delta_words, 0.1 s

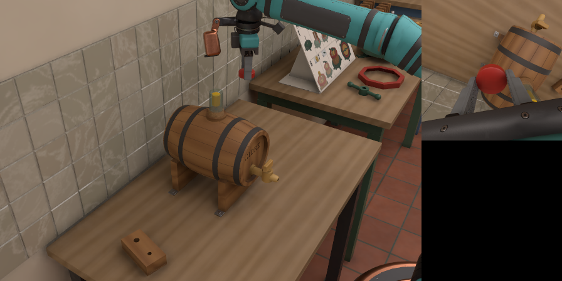R 98 546 1167, 1 100 0, 6 0 -100, 46. Camera 898, 0 56 83, 100 1 0

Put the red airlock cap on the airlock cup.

R left 55 up 21 near 49 tipaway 0 close 10
